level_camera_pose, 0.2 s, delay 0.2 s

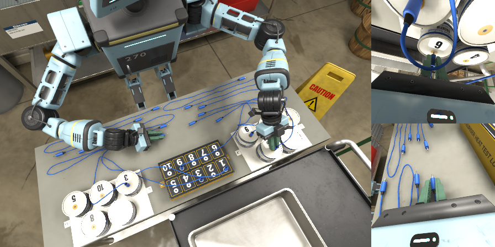R -126 861 363, 76 57 31, 38 0 -93, 12. L 338 785 284, 28 82 -50, 88 0 48, 12. Base. Camera 876, -1 90 44, 100 1 0
R469715341576557531538500407012 L584696321528582450588500548012 B500500500

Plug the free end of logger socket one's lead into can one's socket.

R469716340576558530537500407000 L584699321527582450588500548000
